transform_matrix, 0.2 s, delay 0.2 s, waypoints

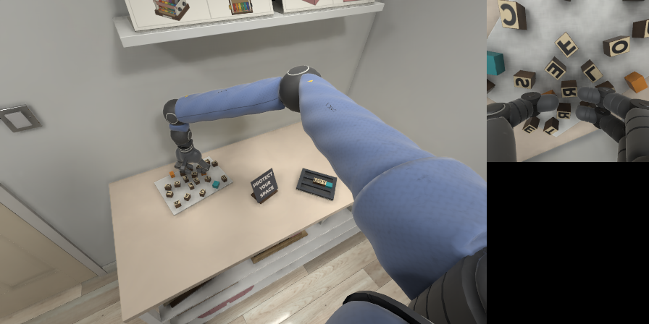R 890 -42 44, 18 -8 -98, 50 87 2, 24, tips 0 -24 158, 15 22 160, -15 22 160. Camera 136 -30 813, 67 -23 -70, -32 -95 0
matrix: -0.848 0.499 0.179 0.890 0.494 0.866 -0.077 -0.042 -0.194 0.023 -0.981 0.044; gripper: 0.024; thumb: 0.000 -0.024 0.158; index: 0.015 0.022 0.160; middle: -0.015 0.022 0.160

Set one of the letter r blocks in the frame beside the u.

matrix: -0.848 0.499 0.180 0.890 0.493 0.866 -0.077 -0.042 -0.194 0.024 -0.981 0.036; gripper: 0.023; thumb: 0.000 -0.025 0.158
